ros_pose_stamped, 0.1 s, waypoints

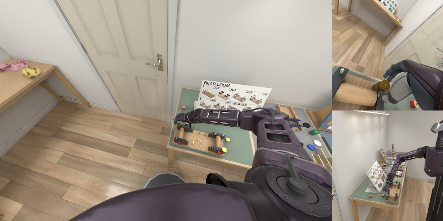R 454 -147 87, -1 -1 -100, 68 74 -1, 31, tips 13 17 104, 20 61 105, 6 61 105, -8 34 52, -18 33 47. Base. Head -8 55. Camera 123 -13 747, 57 -8 -82, -14 -99 0
pose: {position: {x: 0.4539, y: -0.1469, z: 0.0868}, orientation: {x: -0.362, y: -0.932, z: 0.004, w: 0.004}}
gripper: {position: 0.0309}
thumb: {thumb_x: 0.0127, thumb_y: 0.0173, thumb_z: 0.1045}
index: {index_x: 0.0204, index_y: 0.0609, index_z: 0.1052}
middle: {middle_x: 0.0055, middle_y: 0.0609, middle_z: 0.1048}
ring: {ring_x: -0.0081, ring_y: 0.0342, ring_z: 0.0522}
little: {little_x: -0.0181, little_y: 0.0328, little_z: 0.0472}
base: {forward: 0.0000, left: 0.0000, turn_left: 0.000}
head: {pan: -0.141, tilt: 0.959}

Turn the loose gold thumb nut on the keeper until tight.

pose: {position: {x: 0.4539, y: -0.1476, z: 0.0867}, orientation: {x: -0.280, y: -0.960, z: 0.006, w: 0.003}}
gripper: {position: 0.0298}
thumb: {thumb_x: 0.0128, thumb_y: 0.0174, thumb_z: 0.1040}
index: {index_x: 0.0204, index_y: 0.0612, index_z: 0.1054}
middle: {middle_x: 0.0056, middle_y: 0.0606, middle_z: 0.1051}
ring: {ring_x: -0.0081, ring_y: 0.0342, ring_z: 0.0530}
little: {little_x: -0.0180, little_y: 0.0330, little_z: 0.0473}
base: {forward: 0.0000, left: -0.0001, turn_left: 0.000}
head: {pan: -0.143, tilt: 0.958}
